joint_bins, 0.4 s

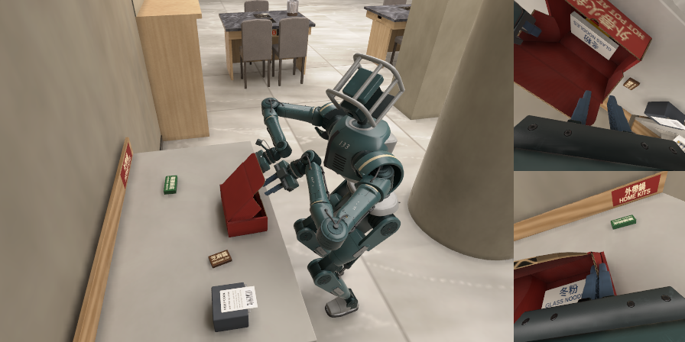R joints 92 36 -103 128 -157 88 104, 502 -105 930, 88 -2 -48, -5 -100 -5, 2. L joints 79 39 -70 138 40 -100 106, 441 100 991, 79 -10 -60, -17 92 -36, 30. Torso joints 304. Base. Camera 658 1036 1810, -15 -78 -61, -98 19 -1

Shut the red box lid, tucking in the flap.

127 128 127 128 127 128 128 0 125 129 163 126 173 134 162 70 129 128 128 128
